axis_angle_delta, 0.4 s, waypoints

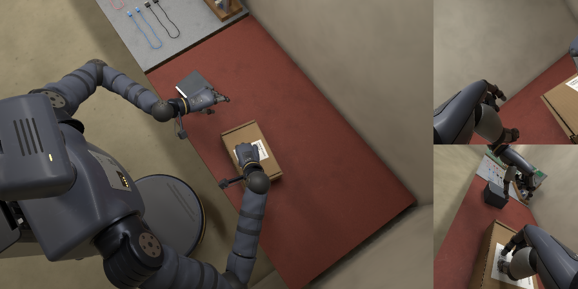R 476 -120 90, 8 15 -98, 43 89 17, 0, tips 15 35 124, 16 56 125, 6 43 74, -10 40 66, -21 39 59. L 524 67 156, 55 -14 -82, -80 19 -57, 40, tips 14 -9 125, 15 -84 125, 6 -44 74, -10 -41 66, -21 -39 59. Base. Camera 263 -318 1115, 16 27 -95, 80 -60 -4

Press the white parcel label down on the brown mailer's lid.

right position: 0.0 0.0 -1.1; rotation: -0.15 -0.92 -0.36 0.1; gripper: 0.0; thumb: 0.2 1.5 -0.4; index: 0.3 -1.4 -0.5; middle: 0.0 0.1 -0.2; ring: 0.0 0.0 -0.2; little: 0.0 0.0 -0.2
left position: 0.0 0.0 0.0; gripper: 4.0; thumb: 0.0 0.0 0.0; index: 0.0 0.0 0.0; middle: 0.0 0.1 0.0; ring: 0.0 0.0 -0.1; little: 0.0 0.0 0.0
base: 0.0 0.0 0.0
